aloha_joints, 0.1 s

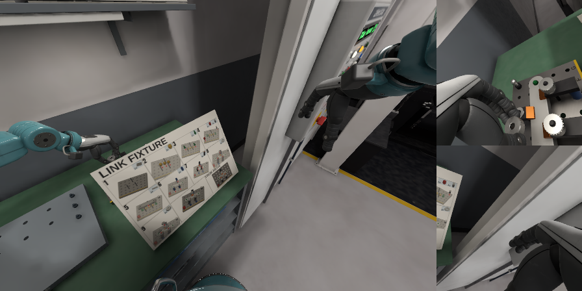R joints 89 48 -44 131 74 -115 68, 405 -208 357, 0 0 -100, 100 0 0, 96, tips 15 -12 123, 21 106 124, 4 106 125. L joints 75 79 -81 97 80 -43 8, 502 435 121, 0 0 -100, -98 22 0, 21, tips 14 -28 124, 24 -63 126, 7 -65 125. Torso joints 356. Base. Camera 134 2 556, 72 2 -69, 3 -100 0
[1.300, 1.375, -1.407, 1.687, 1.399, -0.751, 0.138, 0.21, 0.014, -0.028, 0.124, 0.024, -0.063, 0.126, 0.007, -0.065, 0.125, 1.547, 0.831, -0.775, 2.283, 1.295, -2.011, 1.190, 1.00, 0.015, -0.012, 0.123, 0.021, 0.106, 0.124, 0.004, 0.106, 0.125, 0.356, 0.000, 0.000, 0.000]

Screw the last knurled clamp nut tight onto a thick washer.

[1.310, 1.326, -1.399, 1.697, 1.200, -0.804, 0.445, 0.06, 0.016, -0.039, 0.121, 0.023, -0.056, 0.124, 0.006, -0.061, 0.124, 1.547, 0.831, -0.775, 2.283, 1.295, -2.010, 1.190, 1.00, 0.015, -0.012, 0.123, 0.021, 0.106, 0.124, 0.004, 0.106, 0.125, 0.356, 0.000, 0.000, 0.000]
